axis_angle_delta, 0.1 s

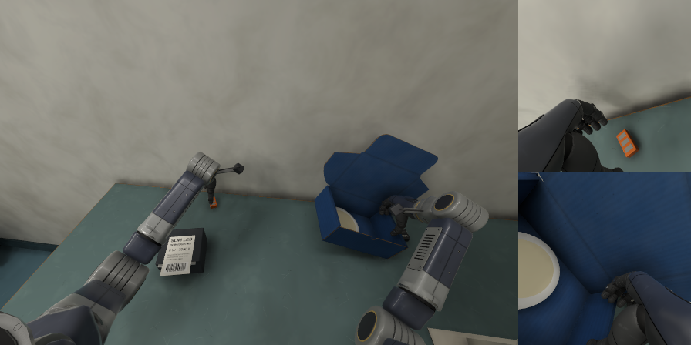R 564 -352 82, 3 1 -100, 100 5 3, 62, tips 14 8 125, 21 85 125, 5 85 125, -13 86 122, -27 88 109. L 628 249 78, -3 8 -100, -93 -38 0, 66, tips 15 -6 124, 21 -87 125, 4 -87 125, -13 -87 122, -27 -87 110. Base. Camera 116 12 645, 75 8 -66, 11 -99 0

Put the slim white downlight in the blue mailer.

right position: 0.3 -2.2 -0.9; rotation: -0.10 0.38 -0.92 4.2; gripper: 6.1; thumb: 0.0 0.1 0.0; index: 0.0 0.0 0.0; middle: -0.2 0.0 0.1; ring: 0.1 -0.1 0.0; little: 0.0 0.0 0.0
left position: 1.5 -0.1 -0.5; rotation: 0.21 0.10 0.97 4.8; gripper: 6.6; thumb: 0.0 0.0 0.0; index: 0.0 0.0 0.0; middle: 0.0 0.0 0.0; ring: 0.0 0.0 0.0; little: 0.0 -0.2 -0.1
base: 0.0 0.0 0.0
